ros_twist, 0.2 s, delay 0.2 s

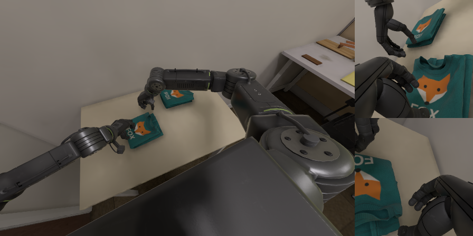R 526 -65 104, -10 -8 -99, 68 72 -12, 34, tips 13 16 105, 18 62 105, 4 63 105, -11 63 102, -23 64 92. L 427 54 103, 9 -8 -99, -74 66 -12, 34, tips 12 -16 104, 17 -63 105, 4 -63 105, -10 -64 102, -24 -65 92. Base. Camera 116 -31 599, 48 -24 -84, -44 -90 0

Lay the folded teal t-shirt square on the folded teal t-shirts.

right_twist: {linear: {x: 0.019, y: 0.055, z: -0.020}, angular: {x: -0.04, y: 0.13, z: -0.54}}
right_gripper: {position: 0.034}
right_thumb: {thumb_x: 0.000, thumb_y: 0.000, thumb_z: 0.000}
right_index: {index_x: 0.000, index_y: 0.000, index_z: 0.000}
right_middle: {middle_x: 0.000, middle_y: 0.000, middle_z: 0.000}
right_ring: {ring_x: 0.000, ring_y: 0.000, ring_z: 0.000}
right_little: {little_x: 0.000, little_y: 0.000, little_z: 0.000}
left_twist: {linear: {x: -0.023, y: -0.041, z: -0.022}, angular: {x: -0.05, y: -0.08, z: 0.58}}
left_gripper: {position: 0.034}
left_thumb: {thumb_x: 0.000, thumb_y: 0.000, thumb_z: 0.000}
left_index: {index_x: 0.000, index_y: 0.000, index_z: 0.000}
left_middle: {middle_x: 0.000, middle_y: 0.000, middle_z: 0.000}
left_ring: {ring_x: 0.000, ring_y: 0.000, ring_z: 0.000}
left_little: {little_x: 0.000, little_y: 0.000, little_z: 0.000}
cmd_vel: {linear: {x: 0.000, y: 0.000}, angular: {z: 0.00}}
